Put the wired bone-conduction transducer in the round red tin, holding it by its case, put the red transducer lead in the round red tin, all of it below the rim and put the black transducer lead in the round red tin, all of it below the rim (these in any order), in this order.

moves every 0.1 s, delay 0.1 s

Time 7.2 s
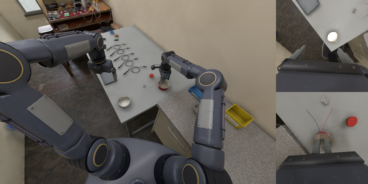C555 R547668391499600500488500599013e574587320 L453622357500600500598500480110e430536287

R516500501
R508500500
R504500500
hold
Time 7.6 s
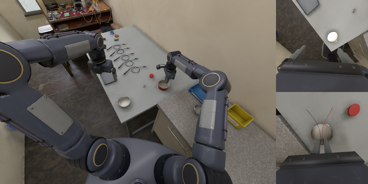C555 R555668392499600500488500599013e577588319 L453622357500600500598500480110e430536287

hold
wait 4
R499499499
hold
hold
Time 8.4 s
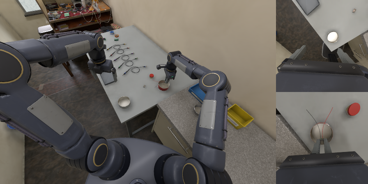C555 R555668392499600500488500599013e577588319 L453622357500600500598500480110e430536287

hold
R501508499
R501517499
R501520499e502514503
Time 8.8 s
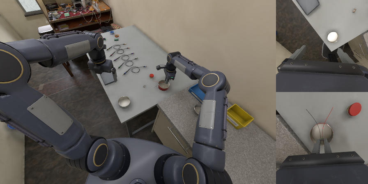C555 R555672392500600500488500599013e577590320 L453622357500600500598500480110e430536287

R500519498e502513503
R500517499e499511503
R500516499e498511503
R500511499e499508502
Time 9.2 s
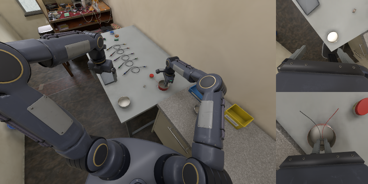C555 R555679392499600499488500599013e577594321 L453622357500600500598500480110e430536287

R500507499501501500510e500505502
R500504499500501500507e499505501
R500501498500500500500
hold
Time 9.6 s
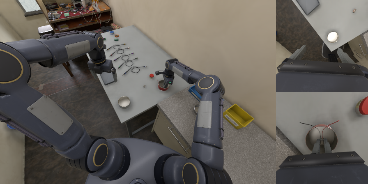C555 R555682392499600500489500599019e577596321 L453622357500600499598500480110e430536287

hold
hold
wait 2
R499492499500500502500
R498483499500500504500
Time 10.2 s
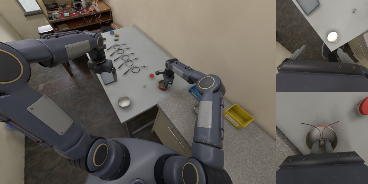C555 R555681392498600500489500599020e577595321 L453621357500600500598500480110e430536286

R498478499499500506500
R496476499499500509540
R490479499498500515540
R486484498498500521540
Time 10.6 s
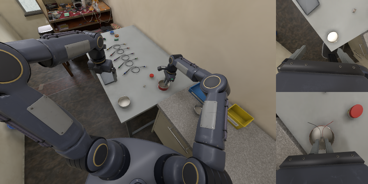C555 R553672392488599499489500599021e580593320 L453621357500600500598500480110e430536287

R483489497497500526540
R482492497497500528539
R482497497497500527500
R484501497497500524500
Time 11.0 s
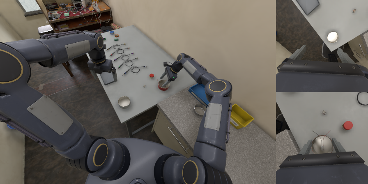C555 R546668391451587495489500599078e587599318 L453621357500600500598500480110e430536287

R485505497498500521500
R486506497498500519500
R489505497498500515500
R492504498499500510500
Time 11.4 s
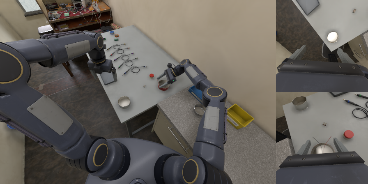C555 R539670390427568492489500599081e589612319 L453621357500600500598500480110e430536286

R497502499500500505500
hold
hold
hold
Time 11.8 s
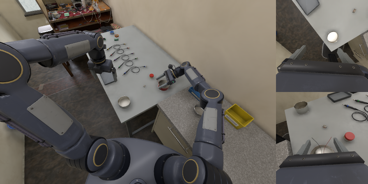C555 R538671390423563491489500599081e588617319 L453621357500600500598500480110e430536286

R500499498500500500460
R500499498500500500460
R500499499500500500460
hold
R499499499500500500460
R500499499500500500460
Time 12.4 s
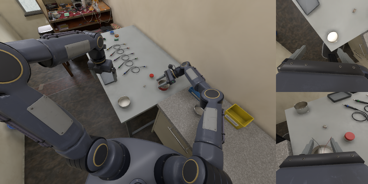C555 R538671390423563491489500599043e588617319 L453621357500600500598500480110e430536286

R500499498500500500460
hold
R500499499
hold
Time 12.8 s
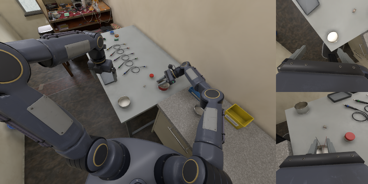C555 R538671390423563491489500599016e588617319 L453621357500600500598500480110e430536287

hold
hold
R500499499500503498500
R501499500501508496500
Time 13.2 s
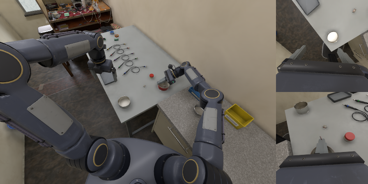C555 R538671390423563491489500599000e588617319 L453621357500600500598500480110e430536287

R502498502500516492500
R502497503499525487500e527466482
R503497504498532484500
R504497504495537483500
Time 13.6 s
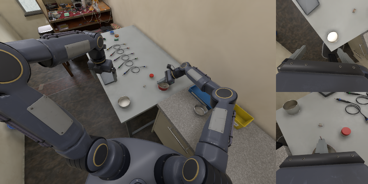C555 R538671391431572508512501599000e598607313 L453621357500600499598500480110e430536286

R504497505493538484500
R504498505491536485500
R506498505490535488500
R507498505491533491500
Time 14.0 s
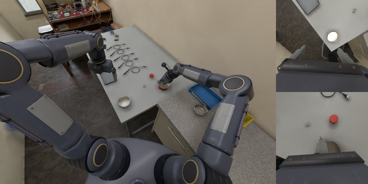C555 R540671394462588530563501578000e590583312 L453621357500600500598500480110e430536287

R509499505490531492500
R510500504490530494500
R510502503490529495500
R510502501491527497500
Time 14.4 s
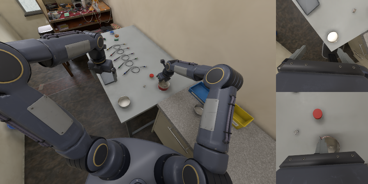C555 R545671396489596527594500535000e569575316 L453622357500600500598500480110e430536287

R509506499492524498500
R508512498494522499500
R505517497496518500500
R506517495496514500500
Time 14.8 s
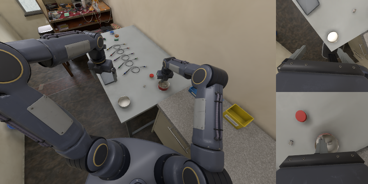C555 R548674397499598519600500503000e564578318 L453622357500600500598500480110e430536287

R505513492492510500500
R505507487485505501500
R504502484482502502500
R503500483483501503500
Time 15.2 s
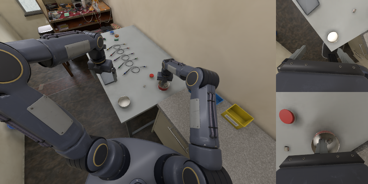C555 R550680393501600501599500488000e562588322 L453622357500600500598500480110e430536287

R502499486487501502500
R501499493
hold
hold
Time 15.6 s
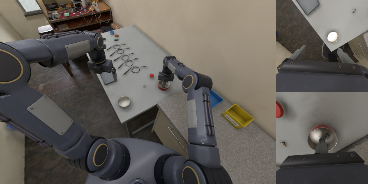C555 R551680388498599487599500486000e562592324 L453622357500600500598500480110e430536286

R500500499500499500515
hold
R500499499500500500500
hold
hold
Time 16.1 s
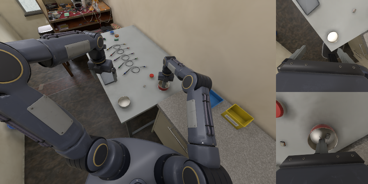C555 R551680388498599486599500487000e561593324 L453622357500600500598500480110e430536287

hold
hold
hold
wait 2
R499499501500500500506
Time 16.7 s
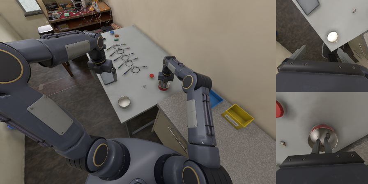C555 R551680388498599486599500487015e561593324 L453622357500600500598500480110e430536287

R497498505
R496494505
R498489502
R500481500501500500500
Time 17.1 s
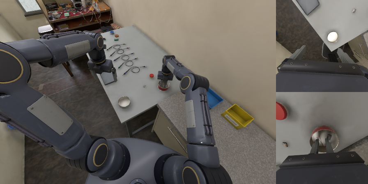C555 R550679390498599486599500487021e560595324 L453622357500600500598500480110e430536286

R501472500503500500500
R501464500506500500540
R501460500508500499540
R501461501508500499540
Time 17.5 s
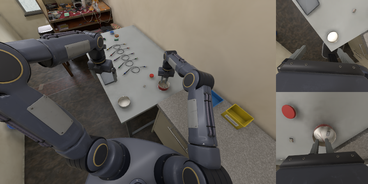C555 R550666391499600492599500487021e561581320 L453622357500600499598500480110e430536286

R501470500506500499538
R501481500
R501491500501500500500
R500498499501500500500
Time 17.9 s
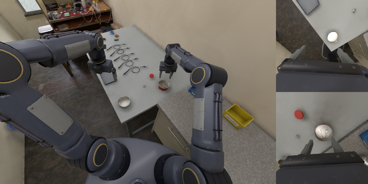C555 R550655392500600500599500487065e562575317 L453621357500600500598500480110e430536287

hold
hold
hold
hold
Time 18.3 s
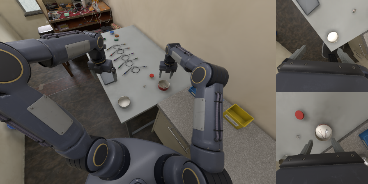C555 R550654392500600500599500487065e562574317 L453622357500600500598500480110e430536287

hold
hold
hold
hold
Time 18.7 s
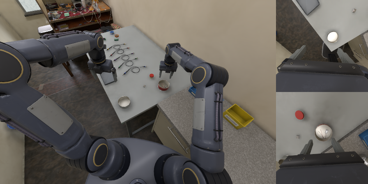C555 R550654392500600500599500487065e562574317 L453622357500600500598500480110e430536287

hold
hold
hold
hold
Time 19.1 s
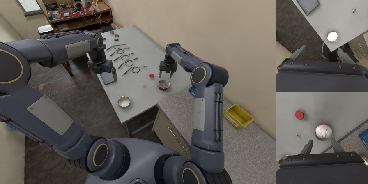C555 R550654392500600500599500487065e562574317 L453622357500600500598500480110e430536287

done
